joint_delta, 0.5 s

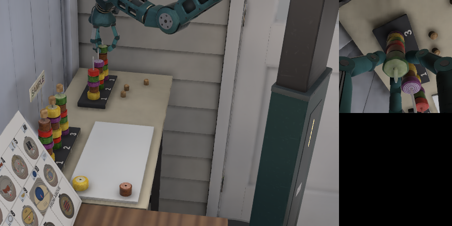R joints 4 41 63 -17 -68 -154, 654 -68 149, 0 0 -100, -88 48 0, 33, tips 0 -25 152, 22 13 152, -21 12 152. Torso joints 727. Base. Camera -451 1400 894, 42 -77 -48, -86 -51 6

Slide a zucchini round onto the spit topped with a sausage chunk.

R499497497498507503485t500501499i498499500m502499499 B500500500
